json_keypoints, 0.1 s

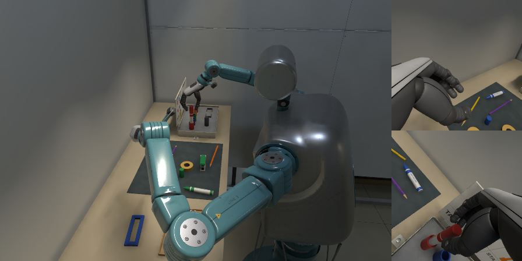R 597 -326 149, 0 0 -100, 91 42 0, 31, tips 15 24 124, 21 70 126, 4 70 125. L 521 177 269, -1 -71 -71, -100 1 0, 29, tips 15 -25 124, 21 -69 126, 4 -69 125. Base. Camera 76 876 776, 33 -80 -50, -93 -38 -1
{"right": {"points": [597.3, -326.3, 269.5, 573.8, -336.9, 149.5, 620.4, -315.5, 149.5], "thumb": [15.1, 23.6, 124.4], "index": [21.4, 69.9, 125.6], "middle": [3.9, 69.8, 125.0]}, "left": {"points": [521.8, 262.3, 353.9, 496.6, 177.8, 269.1, 545.3, 177.2, 269.2], "thumb": [15.2, -25.0, 124.4], "index": [21.5, -68.5, 125.6], "middle": [3.8, -68.9, 125.1]}, "base": [0.0, 0.0, 0.000]}

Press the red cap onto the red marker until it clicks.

{"right": {"points": [597.3, -326.3, 269.4, 573.9, -336.9, 149.4, 620.4, -315.4, 149.4], "thumb": [15.3, 23.7, 124.4], "index": [21.4, 69.6, 125.5], "middle": [3.9, 69.9, 125.0]}, "left": {"points": [521.8, 262.3, 353.8, 496.6, 177.8, 268.9, 545.3, 177.2, 269.0], "thumb": [15.4, -24.9, 124.4], "middle": [3.8, -68.2, 125.1]}, "base": [-0.2, -0.3, 0.000]}
